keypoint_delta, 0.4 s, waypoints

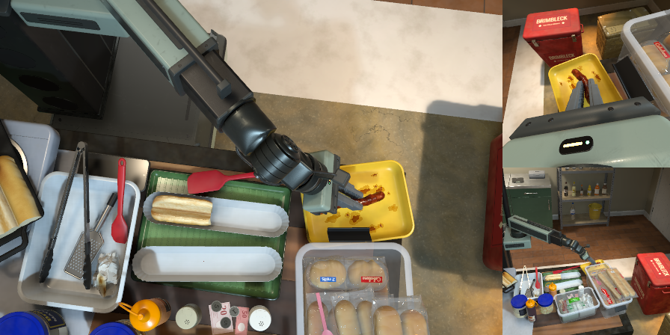R 213 976 159, 67 73 -16, -12 -11 -99, 13. Camera 1070, 0 97 23, 100 0 0

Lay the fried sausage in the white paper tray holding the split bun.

R501492500498502496499503505
